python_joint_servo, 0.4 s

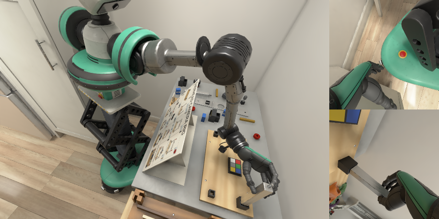R joints -3 113 -68 104 37 -86 70, 3 -749 971, -91 -42 -2, 42 -90 -10, 18, tips 16 30 124, 21 64 125, 5 63 124, -12 62 121, -27 60 109. L joints -4 8 -3 31 29 -29 -35, 70 272 406, -64 5 -76, -74 23 64, 96, tips 15 12 123, 21 -106 124, 4 -106 125, -13 -107 122, -28 -104 102. Torso joints 301. Base. Camera -311 -604 1484, 54 44 -72, 65 -76 3
right.servo_j([-0.051, 1.975, -1.190, 1.810, 0.643, -1.499, 1.216])
right.gripper.move(0.018)
right.move_thumb(0.016, 0.030, 0.124)
right.move_index(0.021, 0.064, 0.125)
right.move_middle(0.005, 0.063, 0.124)
right.move_ring(-0.012, 0.062, 0.121)
right.move_little(-0.027, 0.060, 0.109)
left.servo_j([-0.069, 0.147, -0.045, 0.541, 0.500, -0.515, -0.603])
left.gripper.move(0.096)
left.move_thumb(0.015, 0.012, 0.123)
left.move_index(0.021, -0.106, 0.124)
left.move_middle(0.004, -0.106, 0.125)
left.move_ring(-0.013, -0.107, 0.122)
left.move_little(-0.028, -0.104, 0.102)
torso.move(0.301)
base.move(0.000, 0.000, 0.000)

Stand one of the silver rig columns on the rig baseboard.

right.servo_j([-0.055, 1.951, -1.186, 1.794, 0.635, -1.507, 1.219])
right.gripper.move(0.003)
right.move_thumb(0.014, 0.054, 0.115)
right.move_index(0.020, 0.050, 0.121)
right.move_middle(0.004, 0.058, 0.123)
right.move_ring(-0.012, 0.058, 0.120)
left.servo_j([-0.068, 0.147, -0.045, 0.539, 0.501, -0.514, -0.604])
